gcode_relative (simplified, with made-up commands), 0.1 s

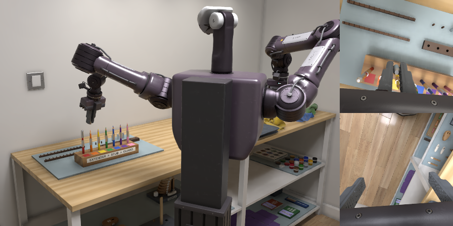R 489 -150 279, 0 0 -100, 0 100 0, 110. L 208 667 192, 9 29 -95, 95 -30 -1, 10. Base. Camera -1082 -291 621, 89 38 -24, 39 -92 0

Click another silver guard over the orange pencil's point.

T2 G91 G1 X-11.1 Y-8.4 Z-0.5 A0.1 B-0.1 C1.1 S0.4
